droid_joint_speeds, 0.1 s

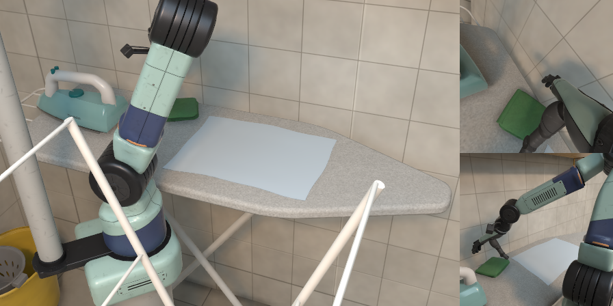R joints -145 -25 -79 125 -38 27 16, 227 353 945, 0 0 -100, 30 96 0, 96, tips 16 -35 108, 21 128 109, 4 126 112, -13 125 109, -30 121 89. Camera -118 -987 1699, 29 76 -58, 92 -38 -3

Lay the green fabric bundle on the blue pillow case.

[0.00, 0.00, 0.00, 0.00, 0.00, 0.00, 0.00, 0.00, 0.000, 0.000, 0.000, 0.000, 0.000, 0.000, 0.000, 0.000, 0.000, 0.000, 0.008, -0.018, -0.006, 0.020, -0.027]
